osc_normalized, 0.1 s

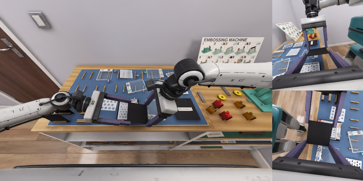R 342 -56 951, 0 32 -95, 100 1 0, 100. L 341 37 973, 0 -94 -34, -100 0 0, 99. Base. Head 0 50. Camera 147 0 1355, 64 0 -77, 0 -100 0

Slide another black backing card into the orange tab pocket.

[0.000, 0.000, 0.000, 0.000, 0.000, 0.000, -0.49, 0.000, 0.000, 0.000, 0.000, 0.000, 0.000, -0.75, 0.000, 0.000, 0.000, 0.000, 0.000]
